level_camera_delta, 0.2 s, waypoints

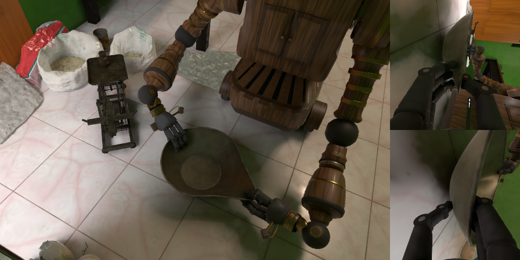R -27 893 649, 54 60 -59, 41 -80 -44, 0, tips 0 -11 144, 23 6 146, 0 4 147, -23 7 146. L 209 863 429, -73 23 64, -18 -97 15, 0, tips 0 6 144, 23 -3 145, 0 -11 146, -23 -5 146. Camera 967, 3 77 63, 100 -4 0

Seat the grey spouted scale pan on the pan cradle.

R475463503501499500500t500529482i500484492m500482490r500485492 L474463502501500501500t500475483i500513493m500516493r500515492
